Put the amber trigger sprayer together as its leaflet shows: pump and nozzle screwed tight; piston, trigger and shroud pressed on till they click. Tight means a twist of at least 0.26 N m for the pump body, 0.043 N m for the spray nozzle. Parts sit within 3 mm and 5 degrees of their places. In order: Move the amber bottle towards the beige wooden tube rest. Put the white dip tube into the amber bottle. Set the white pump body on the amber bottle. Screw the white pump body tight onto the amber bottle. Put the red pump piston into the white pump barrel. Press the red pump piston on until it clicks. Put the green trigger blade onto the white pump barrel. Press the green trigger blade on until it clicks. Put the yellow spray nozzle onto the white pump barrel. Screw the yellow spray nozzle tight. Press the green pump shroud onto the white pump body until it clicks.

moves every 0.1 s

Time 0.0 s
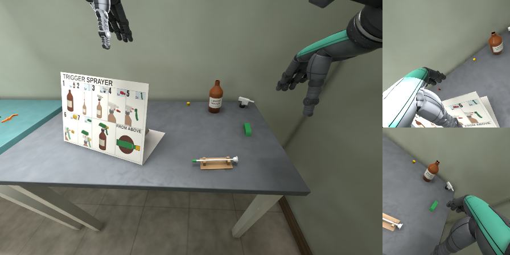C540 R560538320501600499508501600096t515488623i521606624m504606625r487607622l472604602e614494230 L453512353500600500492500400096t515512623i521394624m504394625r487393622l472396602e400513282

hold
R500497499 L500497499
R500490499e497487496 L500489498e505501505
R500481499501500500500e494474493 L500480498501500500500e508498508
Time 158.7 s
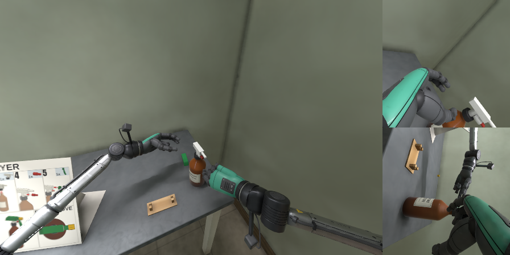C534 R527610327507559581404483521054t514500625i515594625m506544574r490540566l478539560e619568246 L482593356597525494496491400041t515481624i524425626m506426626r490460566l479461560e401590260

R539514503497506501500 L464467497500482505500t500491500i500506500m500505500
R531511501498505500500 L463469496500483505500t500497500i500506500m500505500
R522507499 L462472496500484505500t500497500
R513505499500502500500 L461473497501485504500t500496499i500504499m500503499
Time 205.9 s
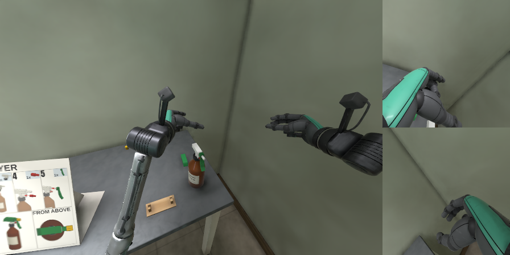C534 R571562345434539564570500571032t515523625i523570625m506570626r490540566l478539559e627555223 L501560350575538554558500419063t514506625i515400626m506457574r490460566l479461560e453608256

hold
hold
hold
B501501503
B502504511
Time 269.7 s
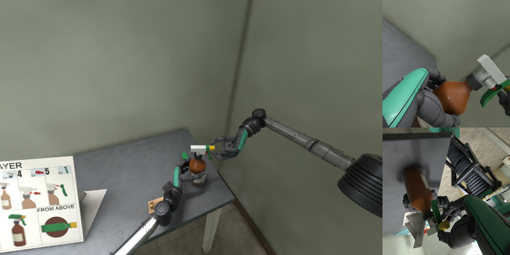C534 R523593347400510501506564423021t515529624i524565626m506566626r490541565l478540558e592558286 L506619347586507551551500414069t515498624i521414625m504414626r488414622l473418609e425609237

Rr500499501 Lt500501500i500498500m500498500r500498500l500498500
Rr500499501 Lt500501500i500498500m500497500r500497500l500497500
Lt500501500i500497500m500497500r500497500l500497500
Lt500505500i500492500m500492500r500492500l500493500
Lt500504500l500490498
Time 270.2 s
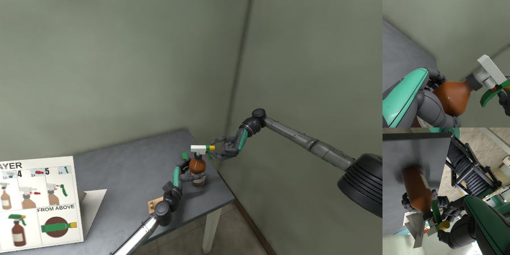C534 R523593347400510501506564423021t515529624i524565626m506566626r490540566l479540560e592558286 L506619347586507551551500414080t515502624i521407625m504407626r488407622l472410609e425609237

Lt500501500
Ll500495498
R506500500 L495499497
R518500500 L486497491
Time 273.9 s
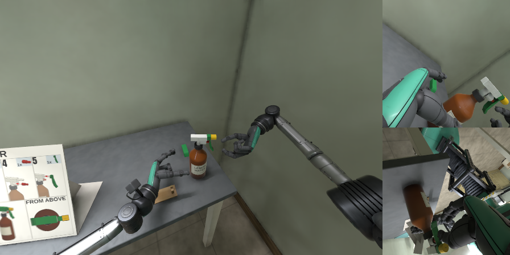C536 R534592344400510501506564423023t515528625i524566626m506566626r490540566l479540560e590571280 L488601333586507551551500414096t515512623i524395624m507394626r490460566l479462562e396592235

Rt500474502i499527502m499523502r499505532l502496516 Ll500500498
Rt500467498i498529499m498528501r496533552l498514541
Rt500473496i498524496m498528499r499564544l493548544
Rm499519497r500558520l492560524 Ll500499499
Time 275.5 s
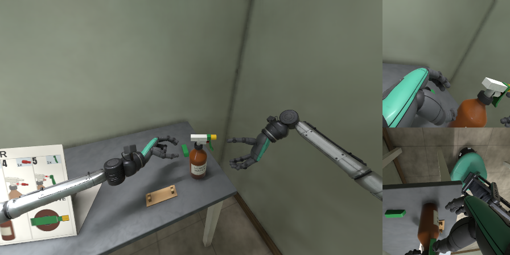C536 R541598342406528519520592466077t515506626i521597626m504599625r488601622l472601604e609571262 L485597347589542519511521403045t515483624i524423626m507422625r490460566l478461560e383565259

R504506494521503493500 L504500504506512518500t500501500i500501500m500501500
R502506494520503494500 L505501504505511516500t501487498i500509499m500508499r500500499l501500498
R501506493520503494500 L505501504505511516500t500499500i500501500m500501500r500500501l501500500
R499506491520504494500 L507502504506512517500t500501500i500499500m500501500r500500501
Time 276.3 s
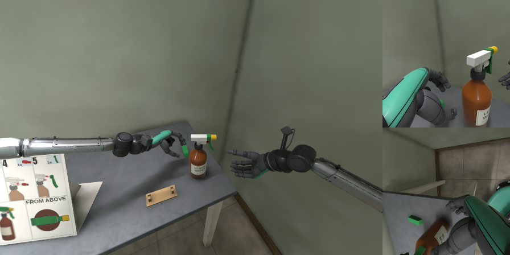C536 R541603336415525546539589524091t515494624i521600625m504601625r488601622l472601604e620569239 L489600350561579502462531413042t515482624i524425625m507425625r490460566l479461560e391534281

R486507484528506492500e492525469 L508506516507519522500e533469527
R483506484528508492500e475550461 L508506520507520521500e530488524
R482506485528510492500e454567449 L507509523506521520500e526506522
R482505485527512490500e433570440 L507509526506521519500e527516521
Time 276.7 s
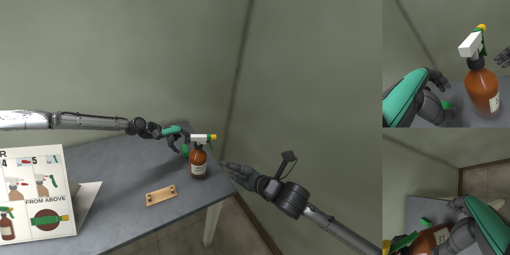C536 R534604330421512561551568552091t515494624i521600625m504601625r488601622l472601604e612585224 L491604358534594497431523431042t515482624i524425625m507425625r490460566l479461560e403528291

R481505485525514487500e414562436 L506508528506522519500
R480505486522515484500e409545443 L504508531506522518500
R478504488520515482500e412527453 L503508533506522515500
R478504490516514480500e421514465 L502512531505519512500
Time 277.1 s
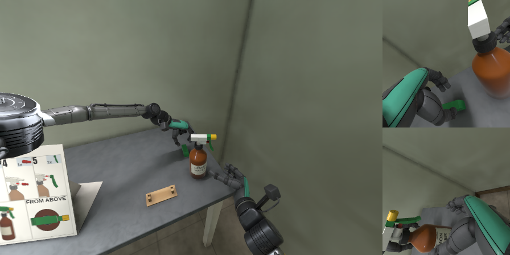C536 R526605325436505576572536559091t515494624i521600625m504601625r488601622l472601604e579604202 L492608371509600498410507458042t515482624i524425625m507425625r490460566l479461560e418535300

R477504492513513478500e437507479 L501516527503516509500
R477503499510512480500e462507500 L500517518502511506500
R478502506508509484500e482509518 L500517509
R482500512506506490500e495510527 L500511504
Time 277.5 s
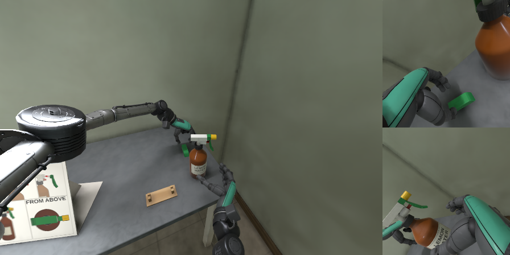C536 R517606325450508586587505550091t515494624i521600625m504601625r488601622l472601604e562607200 L492614378500600500403500474042t515482624i524425625m507425625r490460566l479461560e431543304

R487501514503503495500e502508527 L500505501501500500500
R493500511e504505520
hold
R500500500
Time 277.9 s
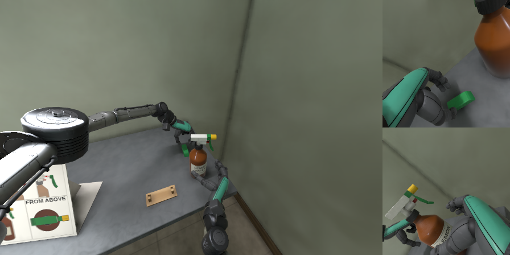C536 R514606329453508588588500547091t515494624i521600625m504601625r488601622l472601604e562609207 L492616378500600501403500474042t515482624i524425625m507425625r490460566l479461560e432544304

hold
R500500500
R498500504e503501507 L499503500
R495501510e505503517 L499509500
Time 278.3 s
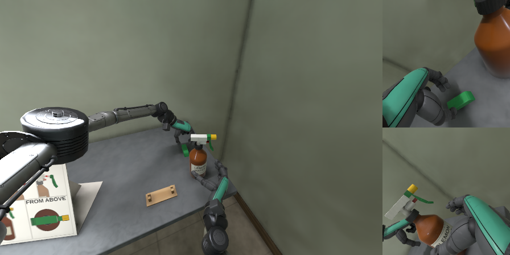C536 R514606329453508588588500547091t515494624i521600625m504601625r488601622l472601604e563609208 L492616378500600501403500474042t515482624i524425625m507425625r490460566l479461560e432544304

R492502516e500504523 L500516500
R489502521 L501521500
R488501521 L501521499
R489501519 L499519499
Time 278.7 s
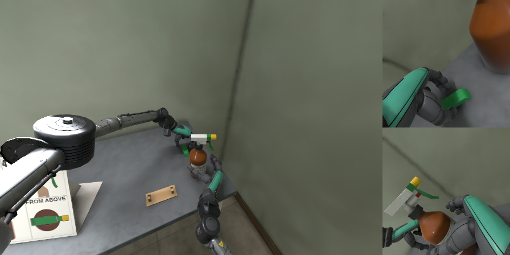C536 R510607337453508588588500547091t515494624i521600625m504601625r488601622l472601604e560611217 L492624378500600500403500474042t515482624i524425625m507425625r490460566l479461560e434549304

R492501514 L499515499
R495501510 L500511500
R497501506 L501506500
L500502500
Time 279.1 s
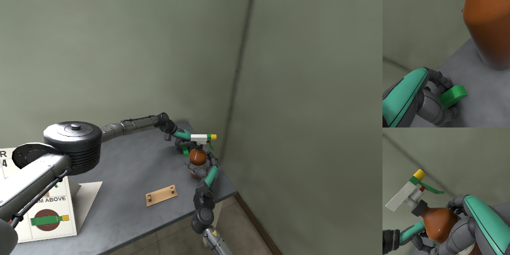C536 R507608342453508588588500547091t515494624i521600625m504601625r488601622l472601604e557611222 L492629378500600500403500474042t515482624i524425625m507425625r490460566l479461560e436552303

hold
Rt500502500i500498500m500499500r500499500l500499500
Rt500506500i500494500m500495500r500495500l500496502
Rl500498501
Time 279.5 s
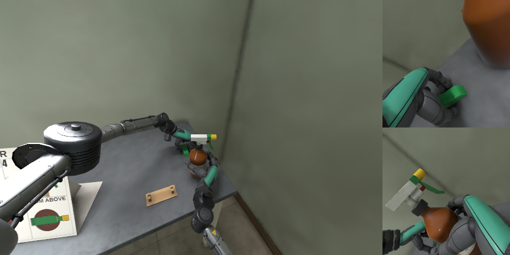C536 R507608342453508588588500547086t515497624i521597625m504599625r488599622l472599605e557611222 L492629378500600501403500474042t515482624i524425625m507425625r490460566l479461560e436552303

Rt500505500i500495500m500495500r500495500l501500500
Rt500505500i500494500m500495500r500495500l500497501
Rt500505500i500494500m500495500r500495500l500498501
Rt500505500i500494500m500495500r500495500l500499500
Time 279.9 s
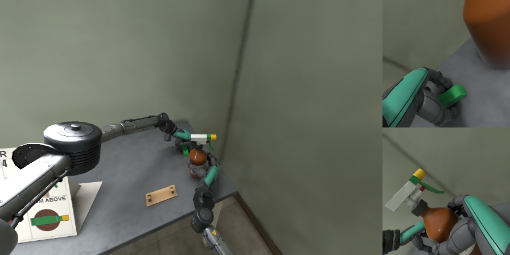C536 R507608342453508588588500547072t515503624i521590625m504592625r488592622l472596606e557611222 L492629378500600501403500474042t515482624i524425625m507425625r490460566l479461560e436552303

Rt500505500i500501500m500495500r500495500l500497502
Rt500500501i500501500m499495500r500495500l500498501
Rt500502500i500498500m499500500r500499500l500494502
Rt501519499i500489500m500497499r500498500l500491502
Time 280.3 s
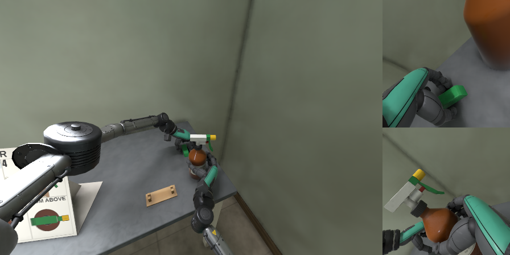C536 R507608342453508588588500547070t515503625i521589625m504588625r488588622l472593608e557611222 L492629378500600501403500474042t515482624i524425625m507425625r490460566l479461560e436552303

Rt502535495i500482499m500493499r500497500
Rt502541492i500478498m500489499r500495500l500497500
Rr500494500
Rt502540492i499476498m501487499l500498500
hold
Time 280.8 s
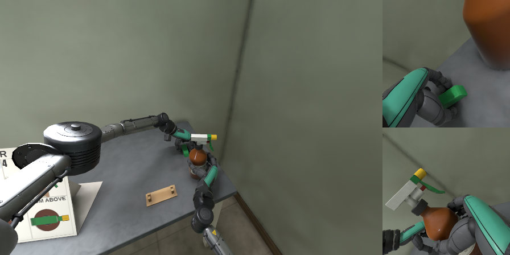C536 R507608342453508588588500547066t516507625i521588625m504588625r487588622l472584609e557611222 L492629378500600501403500474042t515482624i524425625m507425625r490460566l479461560e436552303

hold
Lt500496500i500504500m500503500
Lt500495500i500505500m500504500
Lt500495500i500505500m500504500
Rt501540491 Lt500496500i500505500m500504500
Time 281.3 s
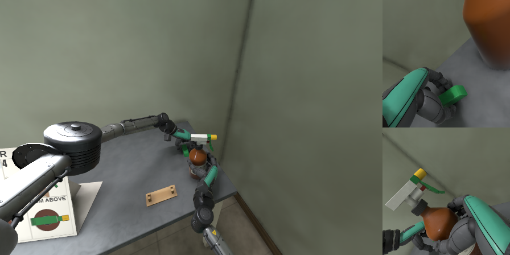C536 R507608342453508588588499547066t516507625i521588625m504588625r487588622l472584609e557611222 L492629378500600501403500474032t515477624i524430625m507429625r490460566l479461560e436552303

Lt500497500i500505500m500504500
Lt500497500i500505500m500504500
Rt500540491l501498500 Lt500496500i500505500m500504500
Li500505500m500504500
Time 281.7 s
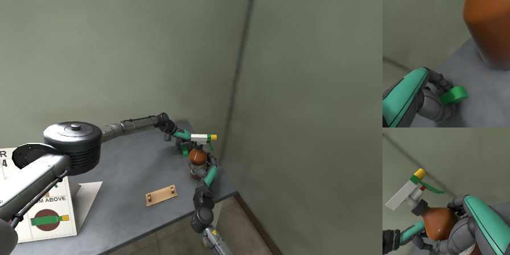C536 R507608342453508588588499547066t516507624i521588625m504588625r487588622l472584609e557611222 L492629378500600501403500474024t515474624i524435626m507434625r490460566l479461560e436552303

Lt500501500i500500499m500504500
Lt500498499i500502499m499500500
Lt501486496i499507498m500504498r500500498l500500498
Lt502475492i498512497m500508496r500500497
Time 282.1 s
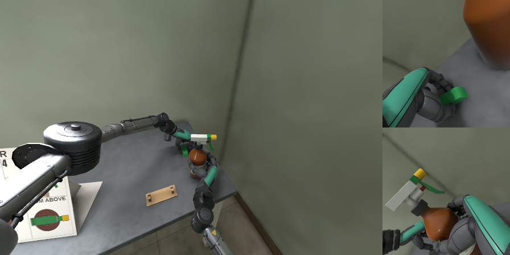C536 R507608342453508588588500547066t515507624i521588625m504588625r487588622l473584609e557611222 L492629378500600501403500474022t515472624i524437625m506435625r490460565l479461559e436552303

Lt503471490i498515495m500512495r500500497l501500497
Lt503473491m499512495r500500497
Lr500500497l501499497
Rl499499500 Lr500500497
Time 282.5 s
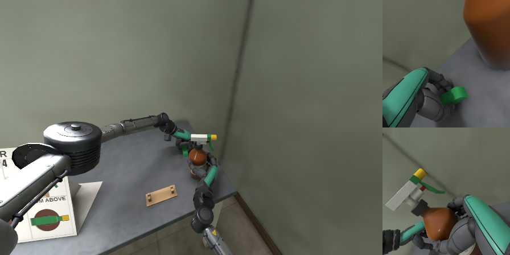C536 R507608342453508588588500547066t515507624i521588625m504588625r487588622l473584609e557611222 L492629378500600501403500474020t515471624i525437625m506436625r490460561l479460555e436552303

Lr500500497l500500498
R500500500500499500500 L501497500r500500497l500500498
R501500500500495500500 L501490500
R502500501500490500500r501494500l500500501 L500480499500501500500i497515495r500499498l500499498
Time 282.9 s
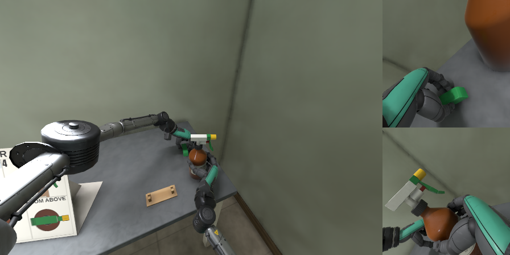C536 R507608342449508586586499551066t515507624i521588625m504588625r487588622l472584609e559611222 L492626378500600501403500474020t515471624i525437625m506436625r491460558l479460553e435551303

R503500502500485500500 L501468497500503501500
R503500502500480500500l500498500 L503459494500506501500e489473501
R504500503500478500500e535494504 L503453489500511502500r499499499l500499499e490470500
R504500503500477500500e532492505 L504452484500515503500e491471499
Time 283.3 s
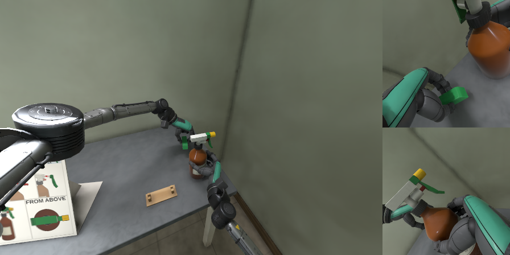C536 R507608342427508568569500573066t515507624i521588625m504588625r488588622l472584609e571610223 L493610375497600501401498485020t515471624i524437625m506436625r490459557l478459551e430541304

R503500503500476500500e534490511 L503451482500516502500e491474498
R502500503500476500500l501500500 L501451480500516501500t504473490r500498499e490475497
R503500504500476500500 L499452480499515501500e491476496
R503500504500476500500 L501452478499515500500
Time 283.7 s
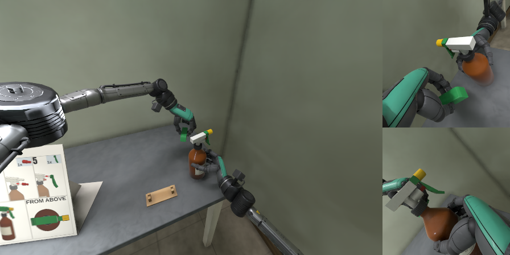C536 R507608342409508540540500592066t515507624i521588625m504588625r488588622l473584609e587604231 L493590367496600503400496507020t515471624i524437625m506436625r490457556l478459551e426530302

R503500504499477500500r500494500l500498501 L503454477499515499500
R502500504499478499500 L505455474498515499500
R502500504500481499500 L509458471498516499500e499482496
R502500503500485500500e513480525 L514462469498516498500
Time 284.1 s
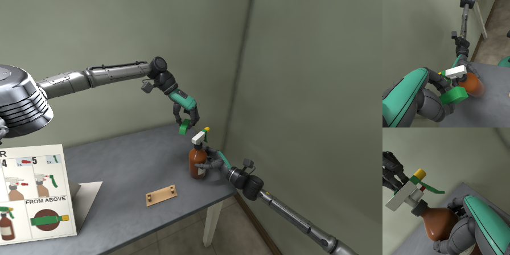C536 R508609343401508512512500599066t515507624i521588625m504588625r488588622l472584609e599594244 L496572356498600502404497528020t515471624i524437625m506436625r490457556l478459551e423523300

R501500502500489500500 L521470467498516498500
R501500501500492499500 L525480468498516498500
L524492474499514499500
L518502481499510499500
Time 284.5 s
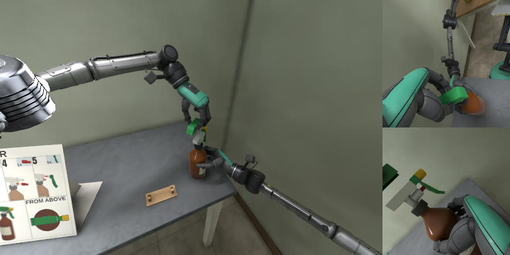C536 R508609343400509503503500600066t515507624i521588625m504588625r488588622l472584609e602589250 L505566344500600501412500547020t515471624i524437625m506436625r490457556l478459551e425520300

R499500500500500500500 L511509489
L504510496
L500507500
R500500500
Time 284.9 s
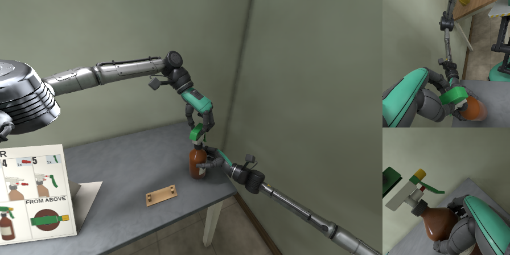C536 R508609343400509503503500600066t515507624i521588625m504588625r488588622l472584609e602589250 L507569342501600500413500549020t515471624i524437625m506436625r490457556l478459551e426522301

L500500500
hold
L500500500500501500500
L500501500499501499500
L500501501497501498500
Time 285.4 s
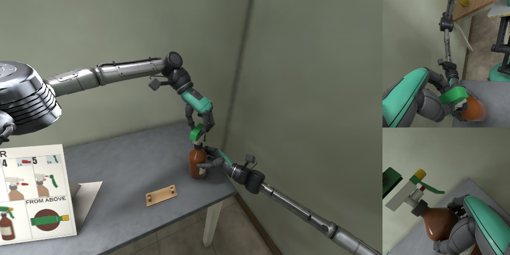C536 R508609343400509503503500600066t515507624i521588625m504588625r488588622l472584609e602589250 L507569342502600499414502550020t515471624i524437625m506436625r490457556l478459551e426522301

L500502502496501497500
L500502502496501497500
L500502501497501498500
L500501500498500499500e501509502
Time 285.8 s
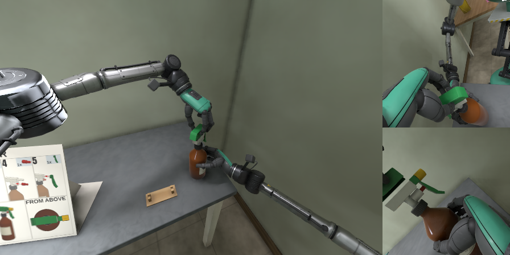C536 R508609343400509503503500600066t515507624i521588625m504588625r488588622l472584609e602589250 L507570343505600495414507551020t515471624i524437625m506436625r490457556l478459551e427525302

L500501500e500506501
hold
Lt504474490i497516494
hold
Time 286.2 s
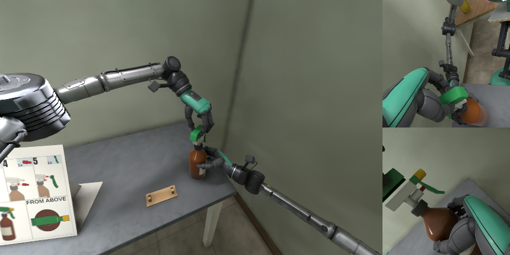C536 R508609343400509503503500600066t515507624i521588625m504588625r488588622l472584609e601589250 L507570343505600494414508551020t515471624i523437625m506436625r490457556l478459551e428527302

L499500500498501499500
L496501501493501495500
L495502502488500492500
L495503503487500492500e505524503
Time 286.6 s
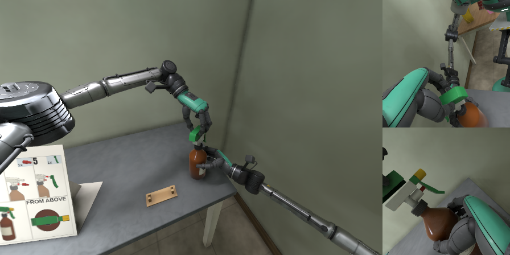C536 R508609343400509503503500600066t515507624i521588625m504588625r488588622l472584609e601589250 L506571343513598483415520550020t516471624i523437625m506436625r490457556l478459551e428530303

L497504503490500493500e505525503
L498504502494500496500e504518502
L500504500e502509501
Le501503500
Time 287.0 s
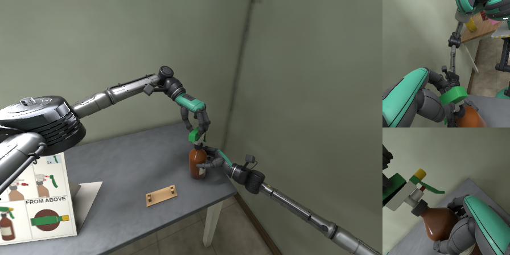C536 R508609343400509503503500600066t515507624i521588625m504588625r488588622l472584609e602589250 L506572343517595475417528548020t516471624i523437625m506436625r490457556l478459551e430537304

R500500500 L501502499
L502501499501500501500
L503501498502500503500
Rl499499500 L504500497505500507500
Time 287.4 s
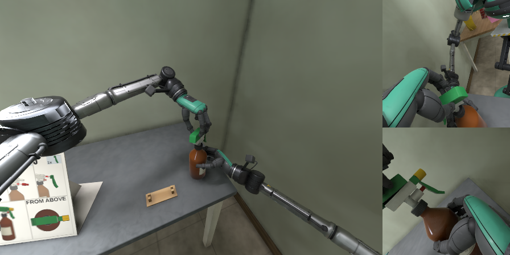C536 R508609343400509503503500600066t515507624i521587625m504588625r488588622l472584609e602589250 L506573343515596477416524549020t516471624i523437625m506436624r490457556l478459551e430537304

L505500497506501510500
L504501498506501511500
L503502498506500508500t502474491m500510496
L501503498505500503500
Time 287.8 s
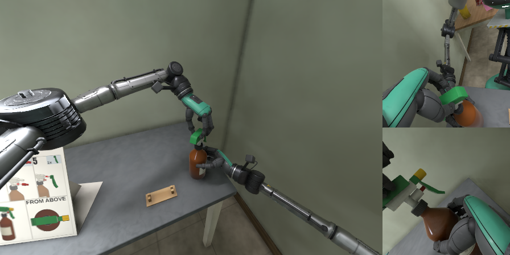C536 R508609343400509503503500600066t515507624i521587625m504588625r488588622l472584609e601589250 L507574342502599486414509551020t515472624i523437625m507436625r490457556l478459551e431533304

L499503498505500499500
L498504499505500497500
L498504499505500497500
L499504500
